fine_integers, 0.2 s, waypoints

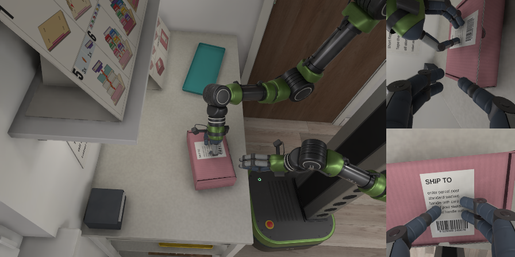R 540 -19 886, 4 1 -100, 8 -100 0, 28, tips 0 -22 146, 12 22 147, -12 23 147. L 436 88 941, 87 -23 -43, -45 -4 -89, 20, tips 0 19 145, 12 -18 147, -12 -18 147. Base. Camera 711 508 1823, -10 -55 -83, -99 8 7
53960,-1892,88595,-31342,-1262,-628,2778,0,-2246,14556,1151,2200,14667,-1151,2285,14660,43608,8825,94145,-15106,16776,-11864,1998,0,1937,14527,1152,-1768,14658,-1152,-1774,14654,0,0,0

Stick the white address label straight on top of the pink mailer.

52731,-2017,89401,-31353,-1176,-571,2785,0,-2354,14563,1151,2141,14696,-1151,2227,14718,43757,8863,94060,-15115,16784,-11855,1956,0,1938,14532,1152,-1740,14692,-1151,-1786,14649,-2,0,1
